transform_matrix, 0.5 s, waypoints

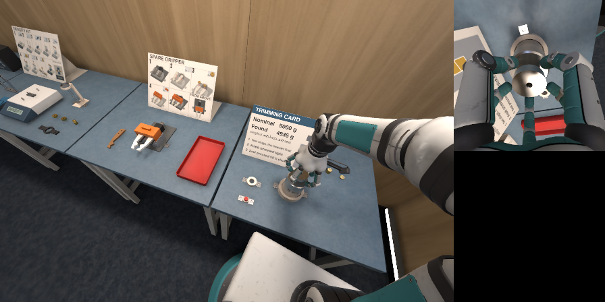R 437 146 151, 0 0 -100, -52 85 0, 63, tips 0 -40 146, 37 -12 146, 23 32 146, -23 32 146, -38 -12 146. Base. Camera 5 224 750, 52 29 -80, 49 -87 0
matrix: -0.854 -0.520 0.002 0.437 -0.520 0.854 0.001 0.146 -0.002 0.000 -1.000 0.151; gripper: 0.063; thumb: 0.000 -0.040 0.146; index: 0.037 -0.012 0.146; middle: 0.023 0.032 0.146; ring: -0.023 0.032 0.146; little: -0.038 -0.012 0.146
base: 0.000 0.000 0.000

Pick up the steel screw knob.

matrix: -0.016 -1.000 -0.001 0.437 -1.000 0.016 0.007 0.146 -0.007 0.001 -1.000 0.150
